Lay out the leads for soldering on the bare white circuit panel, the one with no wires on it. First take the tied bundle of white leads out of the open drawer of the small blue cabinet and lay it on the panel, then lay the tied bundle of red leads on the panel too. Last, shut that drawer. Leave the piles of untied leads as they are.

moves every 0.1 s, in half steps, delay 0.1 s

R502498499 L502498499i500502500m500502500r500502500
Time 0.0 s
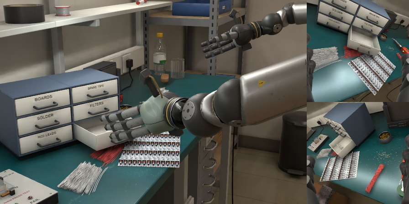C517 R551558595406528480493540591126t500425645i523574647m500574647r477574647e672522559 L491569458446522581574465558126t500576645i523426647m500426647r477426647e588514365

hold
Li500514504m500514504r500514504
Li500514504m500514504r500514504
Li500514503m500514503r500514503
Li500514502m500514502r500514502
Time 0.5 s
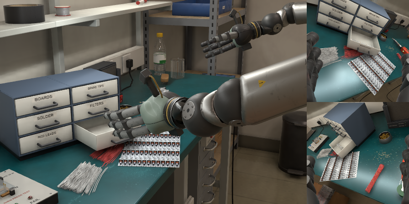C517 R551558595406528480493540591126t500425645i523574647m500574647r477574647e672522559 L491569458446522581574465558119t500576645i523439650m500439650r477439650e588514365

Li500514502m500514502r500514502
Li500514501m500514501r500514501
Li500514501m500514501r500514501
Li500514500m500514500r500514500
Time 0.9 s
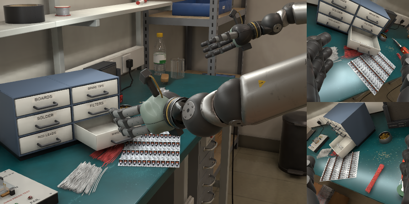C517 R551558595406528480493540591126t500425645i523574647m500574647r477574647e672522559 L491569458446522581574465558103t500576645i523455652m500455652r477455652e588514365

Li500514499m500514499r500514499
Li500514499m500514499r500514499
Lt500501500i500514498m500514498r500514498
Lt500502499i500513497m500513497r500513497
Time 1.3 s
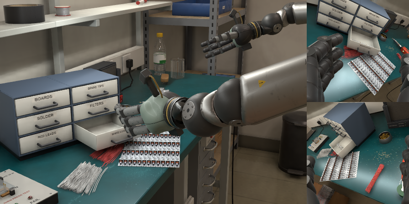C517 R551558595406528480493540591126t500425645i523574647m500574647r477574647e672522559 L491569458446522581574465558085t500576645i523474651m500474651r477474651e588514365

Li500513497m500513497r500513497
Li500513496m500513496r500513496
Lt500501500i500513496m500513496r500513496
L504498499i500512495m500512495r500512495
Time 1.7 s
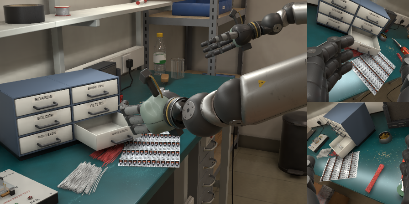C517 R551558595406528480493540591126t500425645i523574647m500574647r477574647e672522559 L491569458446522581574465558072t500578644i523488647m500488647r477488647e588514365

Li500512495m500512495
Li500512494m500512494
Li500511494m500511494
R502500499 L502500499i500509494m500509494
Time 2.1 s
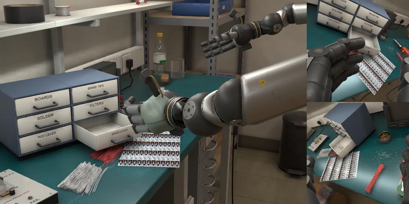C517 R551558595406528480493540591126t500425645i523574647m500574647r477574647e672522559 L491569458446522581574465558057t500579644i523504640m500504640r477497643e588514365

R502510499e500512500 L502510499i500507495m500507495e500512500
R502526499e500528500 L500526500i500505496m500505496e500528500
R502540499e500540500 L500540500i500503496m500503496e498540501
R500550500e497544499 L502550499e499546503
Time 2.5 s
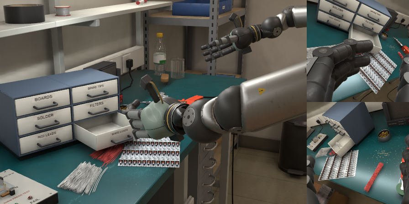C517 R551562595406528480493540591126t500425645i523574647m500574647r477574647e672525559 L491573458446522581574465558050t500579644i523510635m500510635r477497643e588517365

R499552498e497544499 L501552497i500502497m500502497e500546504
R501544497e500542500 L501544497i500502496m500502496e501544502
R502536499e502542499 L502536499e499540498
R503526501e503540501 L502528499i500502496m500502496e502538495
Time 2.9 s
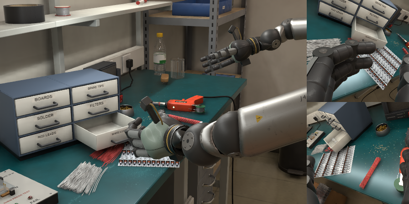C517 R551574595406528480493540591126t500425645i523574647m500574647r477574647e671537559 L491585458446522581574465558047t500578644i523513630m500513630r477497643e588529366

R502512499e502524499 Li500502496m500502496e500522496
Li500502496m500502496
L502498499i500501496m500501496
Li500501496m500501496
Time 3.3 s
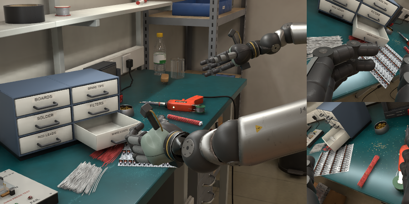C517 R551575595406528480493540591126t500425645i523574647m500574647r477574647e672540559 L491586458446522581574466558045t500578644i523515626m500515626r477497643e588531365

Li500501496m500501496
L501500502498500501500i500501496m500501496
L499500509489506506500i500501497m500501497
L496498517478512515500
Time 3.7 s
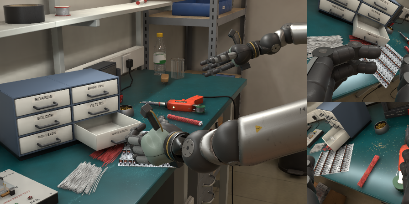C517 R551575595406528480493540591126t500425645i523574647m500574647r477574647e672540559 L491586458447523581574467558044t500578644i523517620m500517620r477497643e588531365

L494500528462518525500
L491502538449524530500
L488500543444528534500
L489498545443530535500
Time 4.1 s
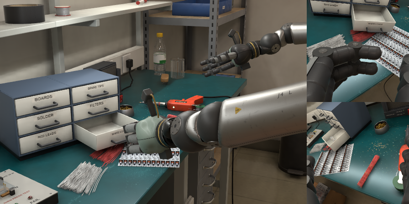C517 R551575595406528480493540591126t500425645i523574647m500574647r477574647e672540559 L489587465453538580586499551044t500578644i523517619m500517619r477497643e580529363

L489500545443532535500
L490500547443534535500
L492500546444536532500
L490500547443538530500
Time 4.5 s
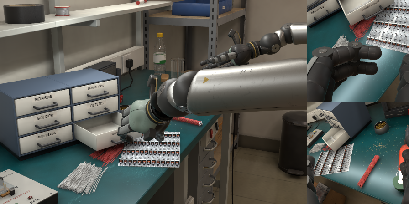C517 R551575595406528480493540591126t500425645i523574647m500574647r477574647e672540559 L487588476459561568589543515044t500578644i523517619m500517619r477497643e561529367

L490500547443540530500
R502498499 L489500549445540529500
L491502548446542527500
L489500551445546523500
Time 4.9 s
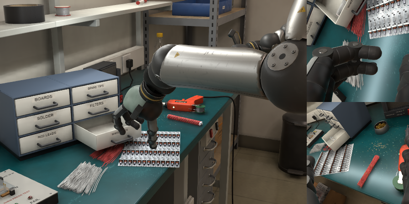C517 R551575595406528480493540591126t500425645i523574647m500574647r477574647e672540559 L484589485461576553577558474044t500578644i523517619m500517619r477497643e550531376

L489500549445550519500
L489500549448550515500
L489502549449552511500
L489502549449554506500
